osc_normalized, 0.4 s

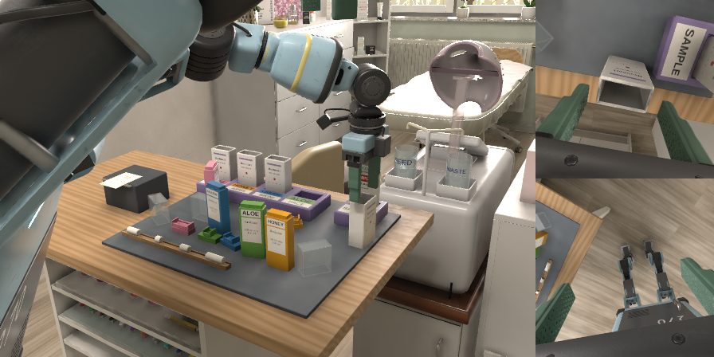R 431 32 506, 0 0 -100, 0 -100 0, 110. L 622 427 129, 0 0 -100, 71 71 0, 72. Base. Camera 288 -479 534, 14 92 -37, 99 -17 -4

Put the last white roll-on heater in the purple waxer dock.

[0.000, 0.000, 0.000, 0.000, 0.000, 0.000, -1.00, -0.006, 0.002, -0.187, 0.013, -0.003, -0.012, -0.31, 0.000, 0.000, 0.000]
